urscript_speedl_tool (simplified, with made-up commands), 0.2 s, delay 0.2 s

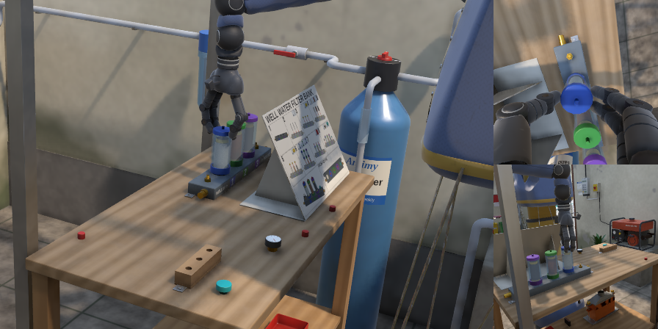R -16 627 1961, 0 100 0, -75 0 66, 50, tips 0 -37 177, 15 35 178, -15 36 178. Base. Camera 798, 3 35 94, 100 -8 0

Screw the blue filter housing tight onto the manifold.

speedl(in_tool([0.000, 0.000, 0.000, 0.00, 0.00, 0.00]), a=5)
rq_move(149)
set_thumb([0.000, -0.031, 0.000])
set_index([0.000, 0.025, 0.000])
set_middle([0.000, 0.024, 0.000])
set_base([0.000, 0.000, 0.00])
